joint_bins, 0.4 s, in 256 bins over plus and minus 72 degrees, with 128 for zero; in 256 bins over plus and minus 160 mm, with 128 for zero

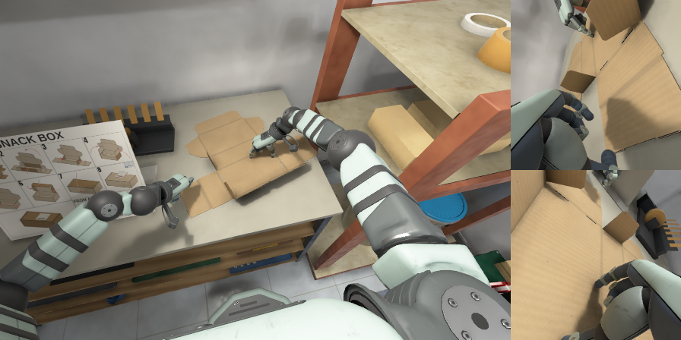R joints 83 15 40 32 2 -55 -99, 624 -154 13, 0 1 -100, 18 98 1, 48, tips 13 -3 104, 12 78 105, 5 37 61, -9 34 55. L joints 46 47 119 106 39 36 -119, 520 139 31, 26 12 -96, -69 72 -10, 28, tips 13 -11 91, 13 -67 91, 5 -37 63, -9 -34 56. Torso joints 749. Base. Head -13 55. Camera 122 -14 671, 55 -13 -82, -22 -98 0

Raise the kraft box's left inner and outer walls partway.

128 128 128 128 128 128 128 140 128 128 128 128 128 128 128 128 128 128 128 128 123 128 122 123 113 124 118 89 128 128 128 128 128 128 128 128 128 128 128 128 128 128 128 128 128 128
